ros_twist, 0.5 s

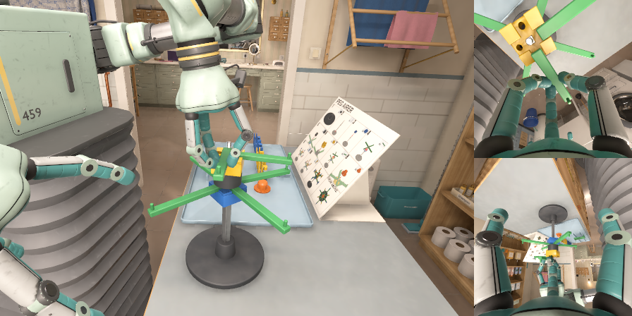R 349 -234 268, 18 55 -81, -70 65 29, 142, tips 0 -82 147, 71 41 146, -71 41 146. L 440 -22 278, 20 2 -98, 97 14 20, 9, tips 0 18 145, 6 -8 141, -5 -8 141. Base. Camera 552 -399 471, -19 88 -43, 97 24 5

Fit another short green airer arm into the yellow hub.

right_twist: {linear: {x: 0.000, y: 0.000, z: 0.000}, angular: {x: 0.00, y: 0.00, z: 0.00}}
right_gripper: {position: 0.142}
right_thumb: {thumb_x: 0.000, thumb_y: 0.000, thumb_z: 0.000}
right_index: {index_x: 0.000, index_y: 0.000, index_z: 0.000}
right_middle: {middle_x: 0.000, middle_y: 0.000, middle_z: 0.000}
left_twist: {linear: {x: 0.002, y: -0.001, z: -0.014}, angular: {x: 0.00, y: 0.00, z: 0.00}}
left_gripper: {position: 0.007}
left_thumb: {thumb_x: 0.000, thumb_y: 0.000, thumb_z: 0.000}
left_index: {index_x: 0.000, index_y: 0.000, index_z: 0.000}
left_middle: {middle_x: 0.000, middle_y: 0.000, middle_z: 0.000}
cmd_vel: {linear: {x: 0.000, y: 0.000}, angular: {z: 0.000}}
